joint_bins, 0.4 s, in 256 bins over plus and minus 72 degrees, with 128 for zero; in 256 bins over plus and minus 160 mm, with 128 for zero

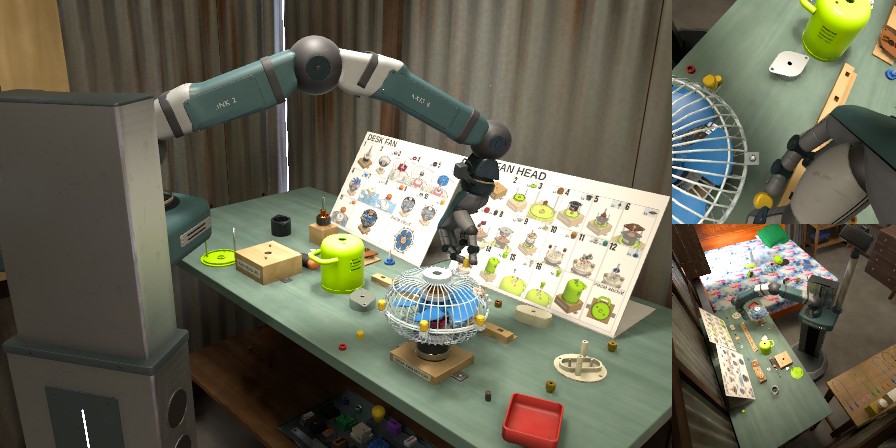R joints 66 62 58 73 -111, 263 -557 156, -50 -26 -83, 52 67 -53, 9, tips 18 16 125, 21 41 116, 5 40 64. Torso joints 713. Base. Camera -836 -598 615, 91 24 -33, 26 -97 0

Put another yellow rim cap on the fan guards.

138 139 110 135 131 18 128 128 128 128 128 128 128 128 128 128 128 128 128
